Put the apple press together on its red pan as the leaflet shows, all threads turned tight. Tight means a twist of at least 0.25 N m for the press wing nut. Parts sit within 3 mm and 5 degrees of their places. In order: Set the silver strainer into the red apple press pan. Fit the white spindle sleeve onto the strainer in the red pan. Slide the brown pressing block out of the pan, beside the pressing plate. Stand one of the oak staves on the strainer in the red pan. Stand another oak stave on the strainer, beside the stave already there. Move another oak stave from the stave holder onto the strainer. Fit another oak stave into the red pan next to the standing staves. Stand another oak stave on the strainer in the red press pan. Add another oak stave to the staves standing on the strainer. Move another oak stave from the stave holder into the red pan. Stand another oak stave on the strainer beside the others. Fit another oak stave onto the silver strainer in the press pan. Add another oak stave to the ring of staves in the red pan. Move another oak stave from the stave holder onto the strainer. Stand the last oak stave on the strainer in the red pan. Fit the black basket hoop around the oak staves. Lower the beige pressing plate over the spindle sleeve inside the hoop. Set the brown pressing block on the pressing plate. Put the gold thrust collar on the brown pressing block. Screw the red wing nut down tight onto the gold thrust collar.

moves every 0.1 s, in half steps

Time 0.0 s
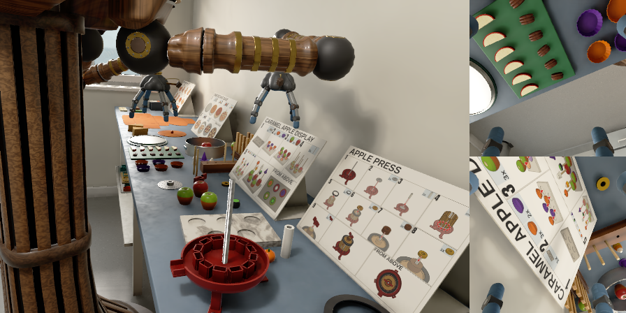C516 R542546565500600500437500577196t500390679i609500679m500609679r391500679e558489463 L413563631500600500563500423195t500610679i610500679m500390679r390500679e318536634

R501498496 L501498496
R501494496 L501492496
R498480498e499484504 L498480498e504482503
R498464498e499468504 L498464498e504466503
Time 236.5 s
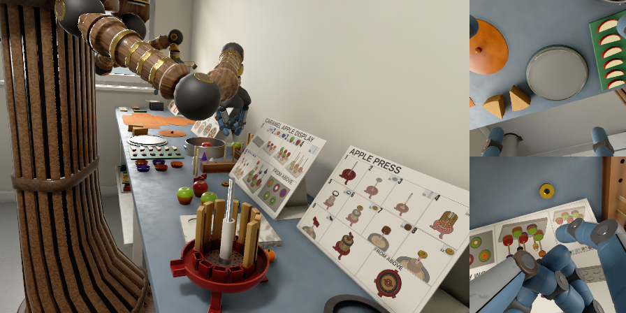C516 R504561557509598515559483579000t500534619i527500679m500527679r518500647e480518444 L420544709500600500572500431195t500610679i610500679m500390679r390500679e326518701

R514500603502492496500t500500502
R518502603501492497500t500500502e547488593
R520504602502492499500e542484591
R522504601503492498500e534488589
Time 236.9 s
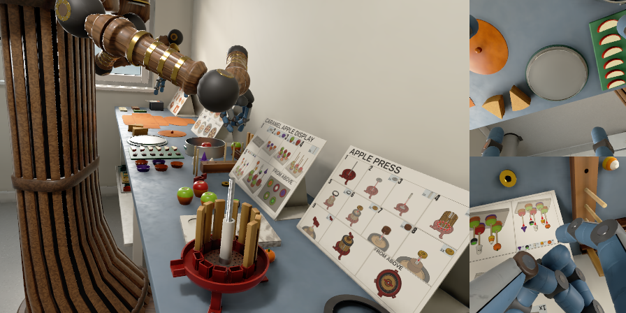C516 R508562580508599515554483582000t500535621i527500679m500527679r518500648e490516466 L420544709500600500572500431195t500610679i610500679m500390679r390500679e326518701

R525504599503492498500t500499499e527490591
R528506599503492498500e523488591
R531508597502494496500e519488591
R535510595502494496500e513488590
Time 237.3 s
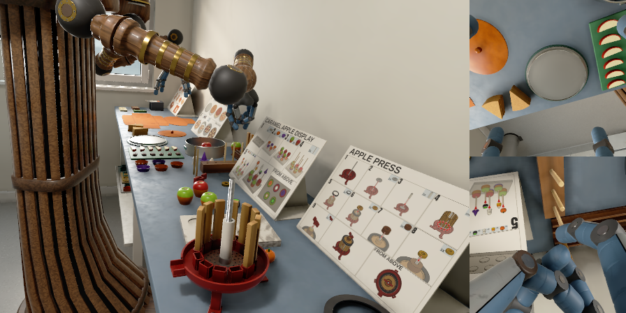C516 R515564603508598516549482585000t500534619i527500679m500527679r518500648e496513487 L420544709500600500572500431195t500610679i610500679m500390679r390500679e326518701

R537510594503492498500t500500501e509486590
R537512594503492498500t500500502e504484590
R538512593502492496500e501484592
R541512594504494495500t500500502e495484595
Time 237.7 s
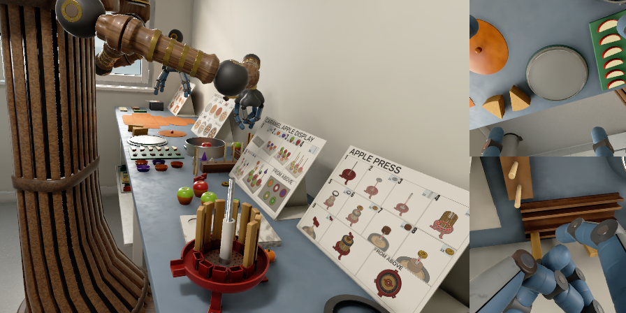C516 R523568625507598517544482588000t500534621i527500679m500527679r518500647e497509508 L420544709500600500572500431195t500610679i610500679m500390679r390500679e326518701

R541512594505494497500e490482598
R540512592503492498500t500500499
R540510588502494496500
R532506571504496495500
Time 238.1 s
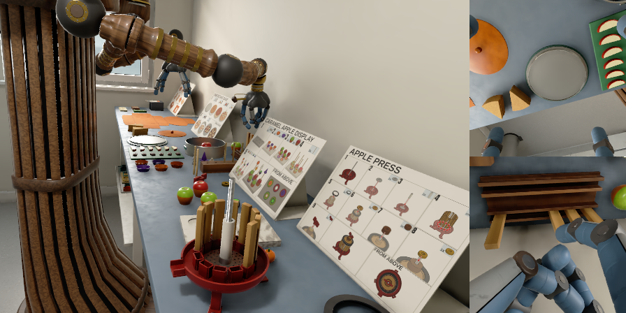C516 R531571645506598518540481590000t500534619i527500679m500527679r518500648e494505531 L420544709500600500572500431195t500610679i610500679m500390679r390500679e325518701

R524504549504496495500
R515502521t500500501
R505498501t500500502
Rt500500502
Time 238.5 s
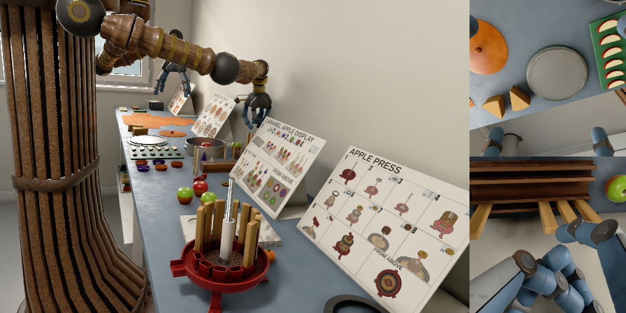C516 R534571651507598519538480590000t500534620i527500679m500527679r518500647e491503539 L420544709500600500572500431195t500610679i610500679m500390679r390500679e326518701

hold
hold
Rt500499499
hold
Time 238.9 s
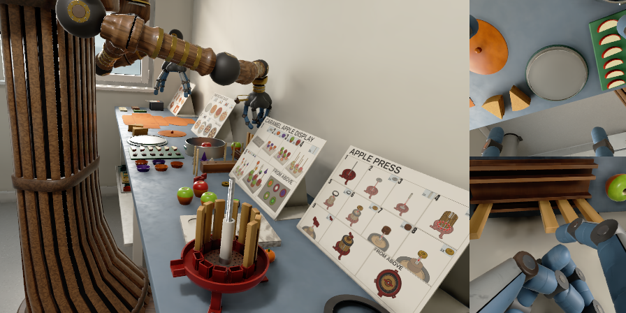C516 R534571650507598519538479590000t500534620i527500679m500527679r518500648e491503539 L420544709500600500572500431195t500610679i610500679m500390679r390500679e325518701

R500498496
hold
Rt500500501
Rt500500502
hold
